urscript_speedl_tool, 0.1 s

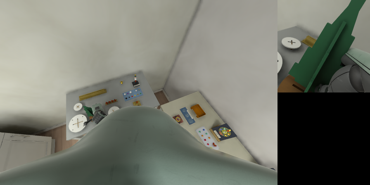R -386 845 264, -22 98 0, -40 -9 91, 0, tips 25 49 148, 30 67 150, 8 66 149, -13 51 67. Base. Camera 1728, 0 87 49, 100 0 0

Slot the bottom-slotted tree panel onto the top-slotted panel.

speedl(in_tool([-0.006, -0.012, 0.050, 0.00, 0.00, 0.00]), a=5)
rq_move(255)
set_thumb([0.000, 0.000, 0.000])
set_index([0.000, 0.000, 0.000])
set_middle([0.000, 0.000, 0.000])
set_ring([0.000, 0.000, 0.000])
set_base([0.000, 0.000, 0.00])
